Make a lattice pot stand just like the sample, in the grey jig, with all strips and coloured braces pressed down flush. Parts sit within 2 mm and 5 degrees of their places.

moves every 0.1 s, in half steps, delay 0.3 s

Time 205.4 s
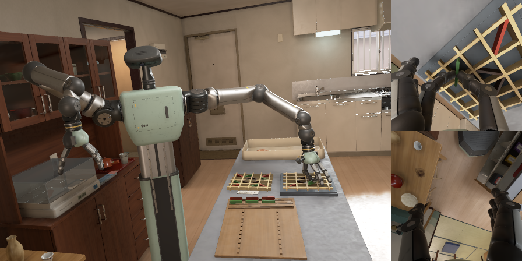C512 R381580536500600501597500523126t500425645i523574647m500574647r477574647e330488587 L630654623505599488451513586000t500510644i523422645m500492646r477416643e581545679

hold
hold
L499498502
hold
hold
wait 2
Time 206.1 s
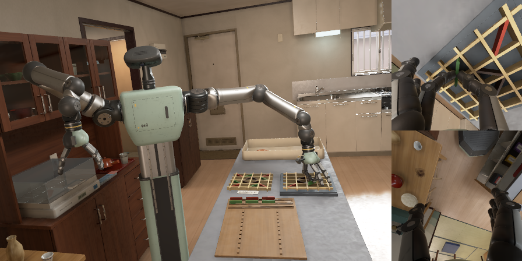C512 R382580536500600501597500523126t500425645i523574647m500574647r477574647e330488587 L630654623505599488451513587000t500510644i523422645m500492646r477418644e581545679

hold
L498498501499500504500
L499500502495502512500
L499502502493502512500
L499506502494500508500
L499508502
L501504504
L501500504501500498500
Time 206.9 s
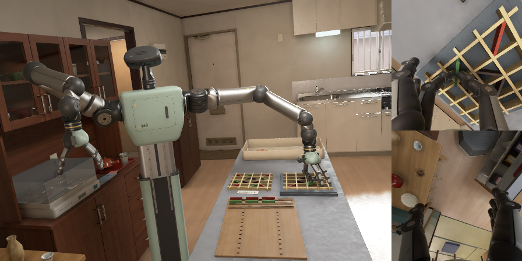C512 R382580536500600501597500523126t500425645i523574647m500574647r477574647e330488587 L630655623498599485451512587000t500510644i523422645m500492646r477418644e582546677

L499502502504500493500
L496506499505500490500
L494508500505500490500
L494508500504500493500
L496508501503500495500
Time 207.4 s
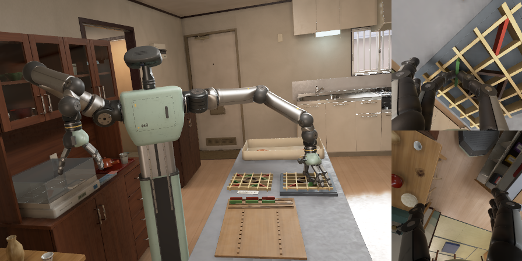C512 R382580536500600501597500523126t500425645i523574647m500574647r477574647e330488587 L630657623500599486452512587000t500510644i523422645m500492646r477418644e582546676

L496508501
L499508502
L499508502
hold
L498500501
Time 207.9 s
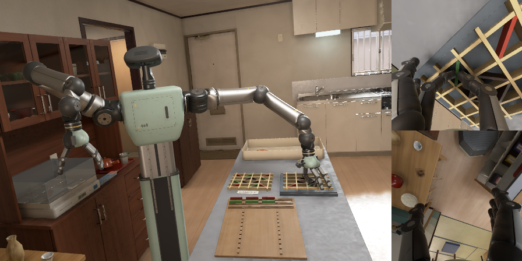C512 R382580536500600501597500523126t500425645i523574647m500574647r477574647e330488587 L630660623505599489452512587000t500510644i523422645m500492646r477418644e582546676

L498500501
hold
Lt500486493m500523487
L498498501t500495498m500508497
Lt500501500m500500501
L498498501m500499500
Lt500501500
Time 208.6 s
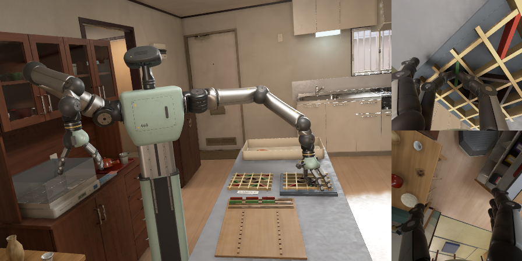C512 R381580536500600501597500523126t500425645i523574647m500574647r477574647e330488587 L630660623505599489452512587000t500510644i523422645m500492646r477418644e582547675

Lt500501500m500500499
Lt500503500i500498499m500498499r500499499
Lt500504499m500497499
hold
Lt500501500
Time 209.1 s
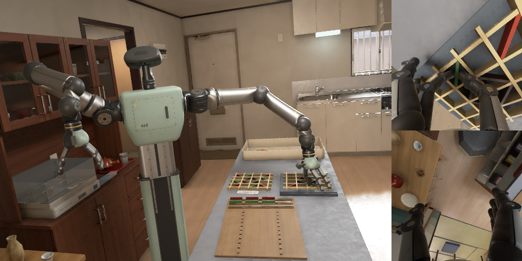C512 R382580536500600501597500523126t500425645i523574647m500574647r477574647e330488587 L630660623505599489452512587005t500512644i523422644m500490647r477418644e582547675

hold
L496494501
L498482501
L496468501i500495498r500495498
L478456496500506500500i500489494m500499501r500489493
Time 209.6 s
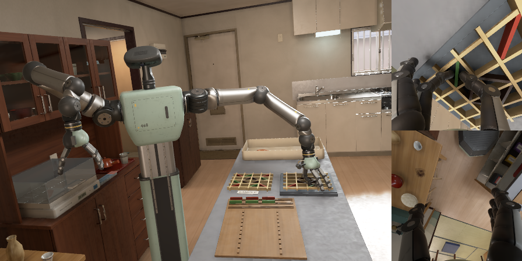C512 R382580536500600501597500523126t500425645i523574647m500574647r477574647e330488587 L630660623505599489452512587010t500514644i523420644m500487646r477417643e582547676

L457452484500514500500t500501501i500486492r500488492
L426466468500524500500i500487491
L397486456500534500500i500489493r500494495
L382496450500538500500i500492494r500494496
L378500449500540500500i500494495
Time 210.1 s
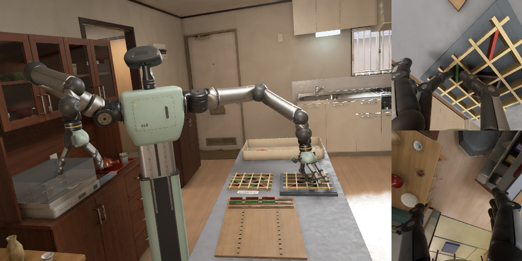C512 R382580536500600501597500523126t500425645i523574647m500574647r477574647e330488587 L621651619504599488461512591011t500515645i523408637m500486647r477408638e580543682

L381500451501540502500i500497497r500490492
L383498452501538502500i500498498r500494495
L392498455498536501500i500498498r500495496
L402500459498532501500i500498498r500498498
L419504466501526502500
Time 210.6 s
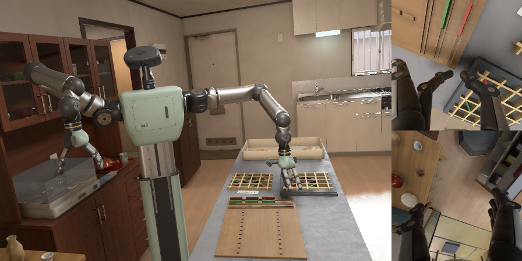C512 R381580536500600501597500523126t500425645i523574647m500574647r477574647e330488587 L588650605500599488497512599012t500516645i523402633m500486647r477399631e581544679

L438510475501520502500i500498498r500499499
L460516485500512500500r500497497
L479518494500506500500i500497497r500497497
L494512500
Li500495496
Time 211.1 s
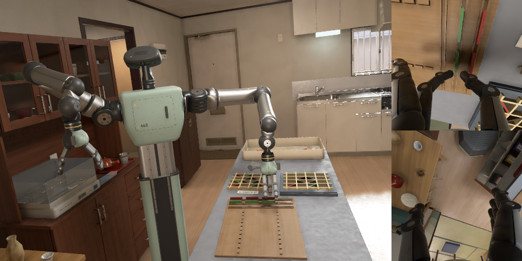C512 R381580536500600501597500523126t500425645i523574647m500574647r477574647e330488587 L568653597497599488520512597012t500516645i523405635m500486647r477399631e583548670

Lr500497497
hold
Li500496496
Li500496497
hold
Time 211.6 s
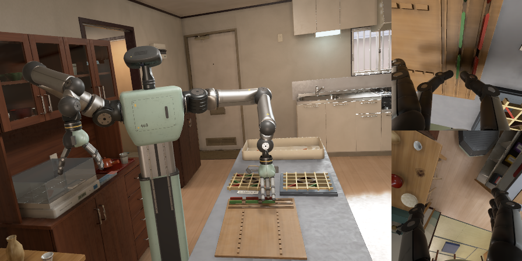C512 R381580536500600501597500523126t500425645i523574647m500574647r477574647e330488587 L568655597497599488520512597012t500516645i523401633m500486647r477400631e583548669

Li500496496
Li500498498
hold
hold
L499518502
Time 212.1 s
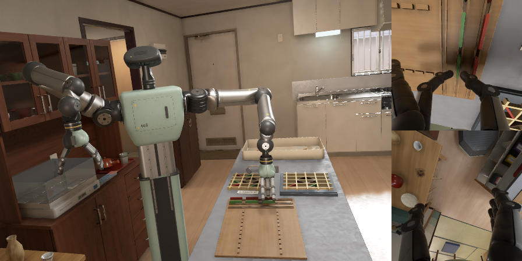C512 R381580536500600501597500523126t500425645i523574647m500574647r477574647e330488587 L568655596497599488520512597012t500516645i523397629m500486647r477400631e583548669

L499536504500502500500
L499532504
L499516502t500498500m500502500r500498498
L498506501t500495500m500505500
L499502502t500495500m500506500
L499500502t500495500m500506500
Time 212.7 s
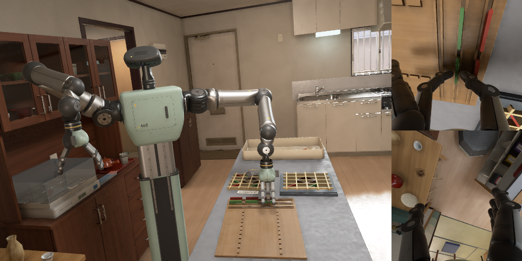C512 R381580536500600501597500523126t500425645i523574647m500574647r477574647e330488587 L568661597497599489521512597012t500515645i523397629m500486647r477400631e583550667

Lt500495500m500506500
Lt500496498i500501501m500507497
Lt500489494i500505505m500519490r500500499
Lt500482490i500506505m500529482r500503502
Lt500480489i500506505m500530481r500505504
